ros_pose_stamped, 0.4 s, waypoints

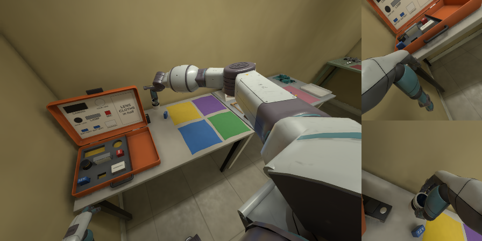R 913 -291 952, 2 8 -100, 98 -18 1, 50, tips 22 22 153, 30 93 154, 6 92 154. L 369 258 803, 0 0 -100, -99 12 0, 119, tips 21 14 152, 30 -130 154, 6 -130 154. Base. Head -32 45. Camera 133 -43 1523, 60 -38 -71, -53 -85 0
right_pose: {position: {x: 0.9135, y: -0.2905, z: 0.9520}, orientation: {x: -0.766, y: -0.642, z: -0.034, w: 0.022}}
right_gripper: {position: 0.0496}
right_thumb: {thumb_x: 0.0215, thumb_y: 0.0222, thumb_z: 0.1528}
right_index: {index_x: 0.0303, index_y: 0.0929, index_z: 0.1544}
right_middle: {middle_x: 0.0057, middle_y: 0.0916, middle_z: 0.1540}
left_pose: {position: {x: 0.3689, y: 0.2581, z: 0.8033}, orientation: {x: -0.664, y: 0.748, z: 0.001, w: 0.002}}
left_gripper: {position: 0.1190}
left_thumb: {thumb_x: 0.0214, thumb_y: 0.0135, thumb_z: 0.1519}
left_index: {index_x: 0.0300, index_y: -0.1296, index_z: 0.1536}
left_middle: {middle_x: 0.0058, middle_y: -0.1301, middle_z: 0.1545}
base: {forward: 0.0000, left: 0.0000, turn_left: 0.000}
head: {pan: -0.560, tilt: 0.786}

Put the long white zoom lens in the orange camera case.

right_pose: {position: {x: 0.7582, y: -0.2713, z: 0.9759}, orientation: {x: -0.765, y: -0.642, z: -0.033, w: 0.025}}
right_gripper: {position: 0.0346}
right_thumb: {thumb_x: 0.0233, thumb_y: 0.0425, thumb_z: 0.1489}
right_index: {index_x: 0.0299, index_y: 0.0781, index_z: 0.1516}
right_middle: {middle_x: 0.0059, middle_y: 0.0848, middle_z: 0.1521}
left_pose: {position: {x: 0.3680, y: 0.2579, z: 0.8035}, orientation: {x: -0.664, y: 0.748, z: 0.002, w: 0.002}}
